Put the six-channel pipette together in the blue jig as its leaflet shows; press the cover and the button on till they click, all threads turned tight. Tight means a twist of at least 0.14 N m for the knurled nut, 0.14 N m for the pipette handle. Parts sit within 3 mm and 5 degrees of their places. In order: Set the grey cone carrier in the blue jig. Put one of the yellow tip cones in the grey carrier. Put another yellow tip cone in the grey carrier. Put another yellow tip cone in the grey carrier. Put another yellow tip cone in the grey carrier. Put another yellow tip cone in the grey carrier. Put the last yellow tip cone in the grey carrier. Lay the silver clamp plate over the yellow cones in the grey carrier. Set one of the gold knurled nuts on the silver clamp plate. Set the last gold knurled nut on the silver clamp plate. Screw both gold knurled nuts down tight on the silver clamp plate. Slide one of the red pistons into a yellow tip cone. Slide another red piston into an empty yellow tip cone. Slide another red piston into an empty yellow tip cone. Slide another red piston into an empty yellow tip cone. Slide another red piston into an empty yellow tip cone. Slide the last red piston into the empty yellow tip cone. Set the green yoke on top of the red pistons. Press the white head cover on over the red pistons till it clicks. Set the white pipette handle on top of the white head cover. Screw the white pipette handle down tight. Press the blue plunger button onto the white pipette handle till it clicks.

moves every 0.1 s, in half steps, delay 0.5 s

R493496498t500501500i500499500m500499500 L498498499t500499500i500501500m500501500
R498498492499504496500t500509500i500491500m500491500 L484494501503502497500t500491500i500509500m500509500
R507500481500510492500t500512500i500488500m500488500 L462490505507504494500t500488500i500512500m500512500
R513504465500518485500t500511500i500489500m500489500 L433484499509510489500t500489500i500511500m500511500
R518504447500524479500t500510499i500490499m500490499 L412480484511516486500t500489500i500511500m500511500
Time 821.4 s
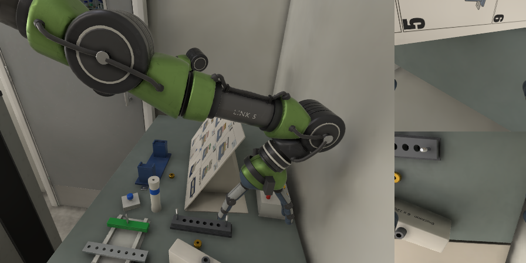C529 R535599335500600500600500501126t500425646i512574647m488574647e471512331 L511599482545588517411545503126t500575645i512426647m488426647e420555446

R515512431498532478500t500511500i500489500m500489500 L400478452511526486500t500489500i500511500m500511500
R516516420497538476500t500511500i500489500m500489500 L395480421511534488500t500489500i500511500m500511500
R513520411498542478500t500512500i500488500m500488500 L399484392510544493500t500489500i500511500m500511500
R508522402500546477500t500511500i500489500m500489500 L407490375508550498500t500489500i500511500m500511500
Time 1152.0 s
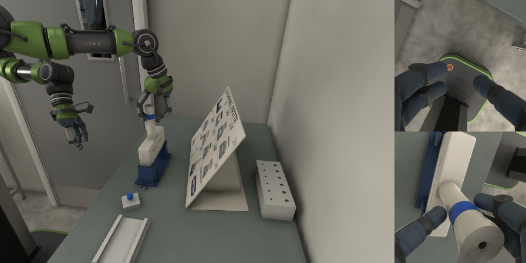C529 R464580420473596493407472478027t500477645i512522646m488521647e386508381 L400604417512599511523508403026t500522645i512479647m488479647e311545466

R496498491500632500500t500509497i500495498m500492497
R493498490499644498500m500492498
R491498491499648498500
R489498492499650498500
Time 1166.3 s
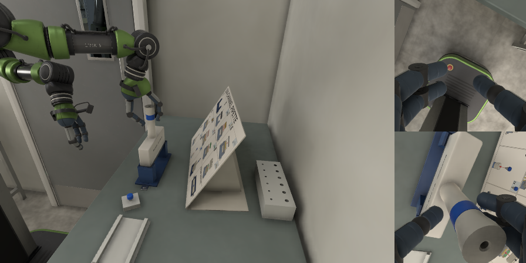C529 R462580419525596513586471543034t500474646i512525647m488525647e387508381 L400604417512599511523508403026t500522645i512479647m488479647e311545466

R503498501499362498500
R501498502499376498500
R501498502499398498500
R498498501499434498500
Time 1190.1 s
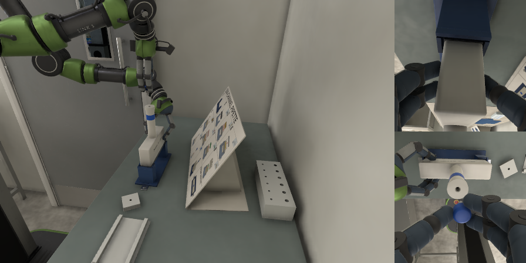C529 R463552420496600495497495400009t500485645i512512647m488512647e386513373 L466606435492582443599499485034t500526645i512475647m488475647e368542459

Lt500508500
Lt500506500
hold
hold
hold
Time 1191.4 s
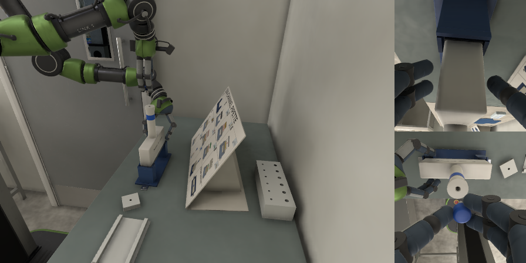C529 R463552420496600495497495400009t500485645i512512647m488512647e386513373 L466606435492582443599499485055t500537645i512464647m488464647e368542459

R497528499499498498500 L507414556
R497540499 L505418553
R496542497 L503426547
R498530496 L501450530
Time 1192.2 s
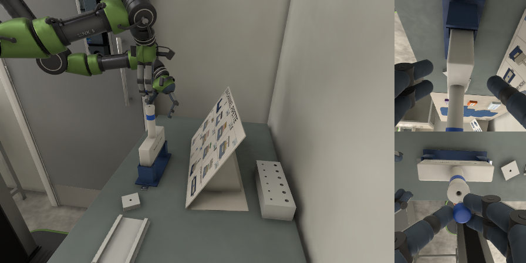C529 R463557420496600495498494400009t500485645i512512647m488512647e385514373 L468587448492582443599499485055t500537645i512464647m488464647e369541463

hold
R496500500498500501500
R496504502
R496508502
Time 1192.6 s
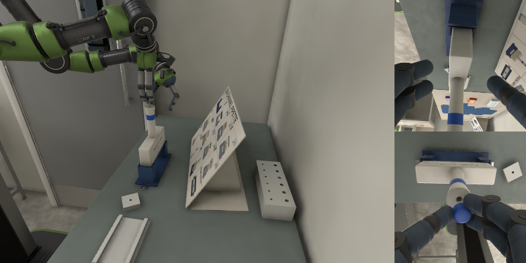C529 R463560420497600495498495400009t500485646i512511647m488512647e385514373 L468582451492582443599499485055t500537645i512464647m488464647e371540464

R497512499498500501500
R496514497
R496514497
hold
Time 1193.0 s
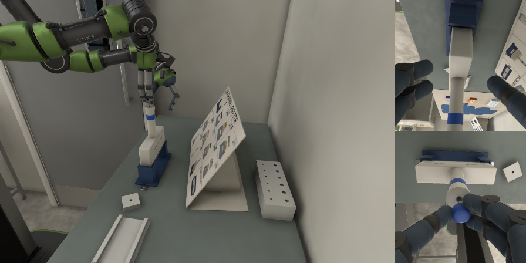C529 R463561420496600495498495400009t500485646i512511647m488512647e385515373 L468582451492582443599499485055t500537645i512464647m488464647e371540464

hold
hold
hold
R496502497t500509496i500494497m500493497
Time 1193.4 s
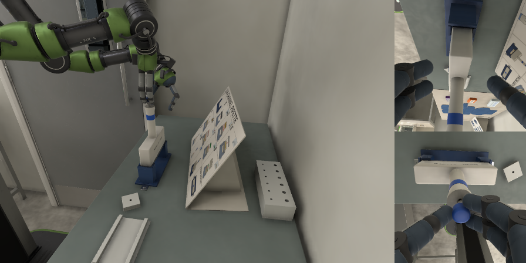C529 R463563420496600494498494400009t500485646i512511647m488512647e385514373 L468582451492582443599499485055t500537645i512464647m488464647e371540464

R496506497t500518491i500487494m500486493
R496514497t500528484i500479489m500478488
R496518497t500529483i500476488m500476487
R496526497
R494532496t500527485m500476488
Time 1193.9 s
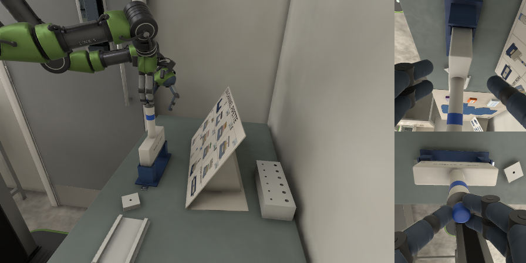C529 R463564420496600494498494400009t500485646i512511647m488511647e385514373 L468582451492582443599499485055t500537645i512464647m488464647e371540464

R494532496
R494530496
R496522495
R496512495
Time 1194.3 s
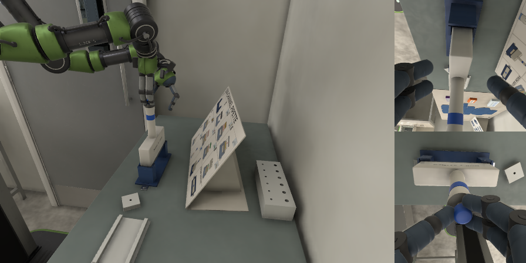C529 R463565420496600494498494400006t500488644i512510646m488511646e385514373 L468582451492582443599499485055t500537645i512464647m488464647e371540464

R494502496
R494494496
R494490496
R494486496
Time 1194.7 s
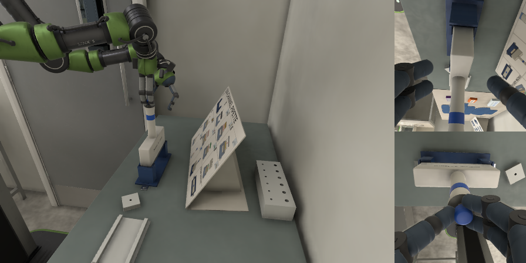C529 R463565420497600494498494400005t500488644i512510646m488511646e385513373 L467582451492582443599499485055t500537645i512464647m488464647e371540464

Rt500528484
hold
hold
hold
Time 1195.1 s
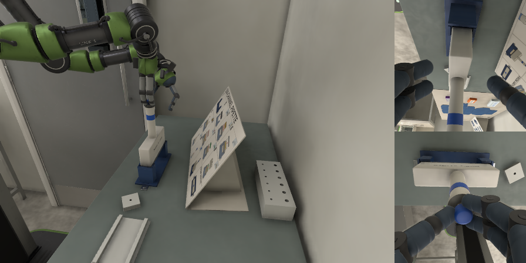C529 R464565420496600494498493400006t500488644i512510646m488511646e385514373 L468582451492582443599499485055t500537645i512464647m488464647e371540464

hold
R497496499t500525486i500478489m500477489
R496498497t500521489i500482491m500481491
R496500497t500519492i500484493m500483493
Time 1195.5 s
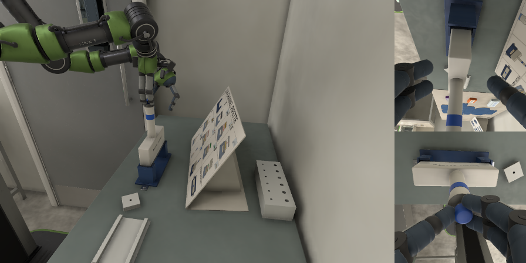C529 R463564420496600494498493400006t500488644i512510646m488511646e385514373 L468582451492582443599499485055t500537645i512464647m488464647e371540464

R496500497t500517493i500486494m500485494
Rt500515493i500487494m500486494
Rt500515494i500488495m500487495
Rt500514494m500488495
Ri500489495
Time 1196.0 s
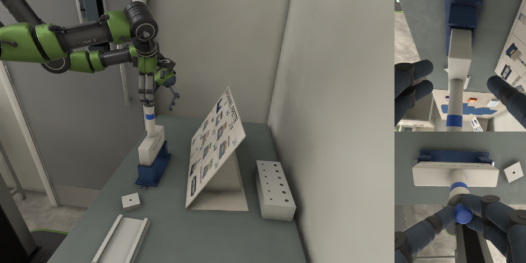C529 R463564420496600494498493400006t500488644i512510646m488512646e385514373 L468582451492582443599499485055t500537645i512464647m488464647e371540464

Rt500513494
Rm500489495
Rt500507498i500494498m500494498
Rt500501500i500499500m500499500
Rt500498500i500501500m500501500
Rt500497500i500503500m500503500
Rt500497499i500504499m500504499
Rt500492499i500509499m500509499
Rt500484500i500518499m500517499
Rt500478501i500523500m500522500
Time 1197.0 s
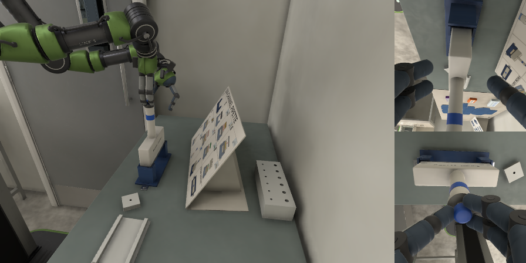C529 R463564420496600494498494400009t500486645i512512647m488513647e385514373 L468582451492582443599499485055t500537645i512464647m488464647e371540464

Rt500484501i500517500
Ri500510500m500510500
hold
hold
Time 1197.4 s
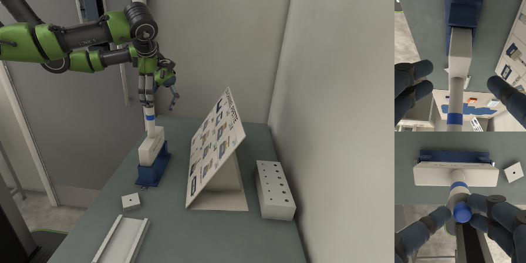C529 R463564420496600494498494400021t500480645i512518646m488518646e385514373 L468582451492582443599499485055t500537645i512464647m488464647e371540464

R496500497
hold
hold
hold
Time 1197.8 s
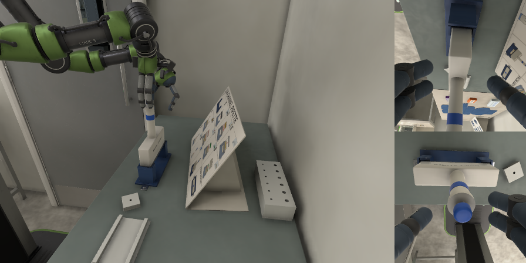C529 R463564420496600494498494400059t500462646i512537646m488538647e385514373 L468582451492582443599499485055t500537645i512464647m488464647e371540464

R497492499
R497488499
R497476499
R496464497
R494454492
R490450485
R482458467
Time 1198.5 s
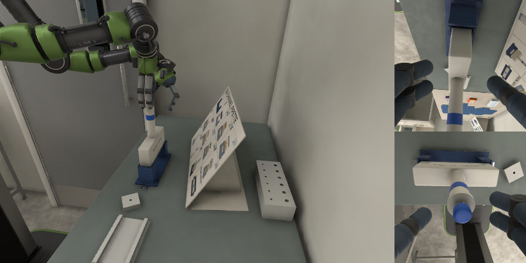C529 R463564420496600494498494400059t500461646i512538646m488538646e385514373 L468582451492582443599499485055t500537645i512464647m488464647e371540464

R471466443
R460478420
R450488400
R450496400
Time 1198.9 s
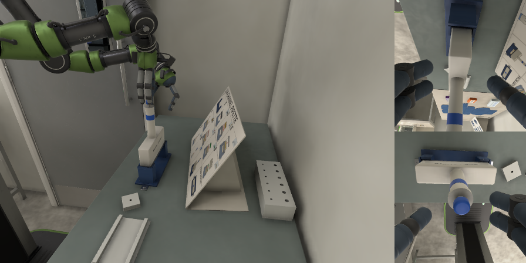C529 R463560420496600494498494400059t500461646i512538646m488538646e385514373 L468582451492582443599499485055t500537645i512464647m488464647e371540464

R456500412
R469500439
R482500467
hold
